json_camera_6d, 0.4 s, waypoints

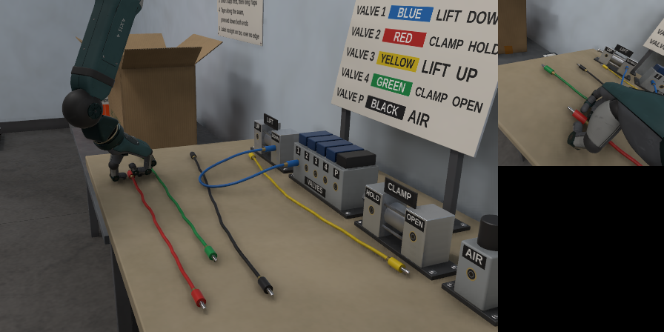R -268 30 1188, -17 81 55, 85 -16 50, 12, tips 17 28 106, 17 67 108, 6 43 74. Base. Camera 406, 1 -95 -32
{"arm": {"position": [-0.268, 0.030, 1.188], "rotation": [-0.501, -0.557, 0.663, 0.849, -0.165, 0.503], "gripper": 0.012, "thumb": [0.017, 0.028, 0.106], "index": [0.017, 0.067, 0.108], "middle": [0.006, 0.043, 0.074]}, "base": [0.000, 0.000, 0.000]}

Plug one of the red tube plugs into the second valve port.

{"arm": {"position": [-0.268, 0.031, 1.188], "rotation": [-0.530, -0.526, 0.665, 0.832, -0.170, 0.529], "gripper": 0.000, "thumb": [0.019, 0.042, 0.101], "index": [0.020, 0.053, 0.101], "middle": [0.007, 0.043, 0.071]}, "base": [0.000, 0.000, 0.000]}
